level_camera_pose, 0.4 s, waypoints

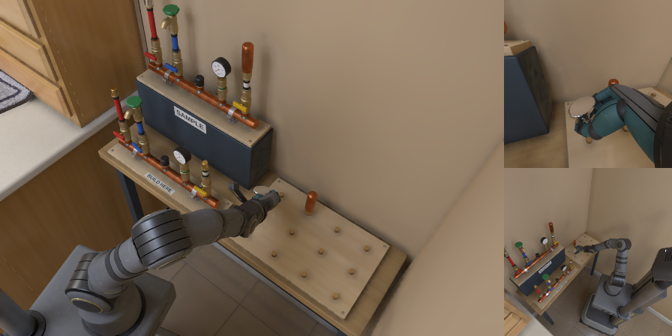R 67 1009 696, -20 73 66, 96 0 29, 18, tips 12 22 104, 18 52 106, 3 52 105. Base. Camera 1105, 3 78 62, 100 -4 0
R517752424480573566596500529018t500500500i500500500m500500500 B500500500

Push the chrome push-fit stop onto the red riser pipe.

R501731433487574566598500519002t503514497i499489497m500498499
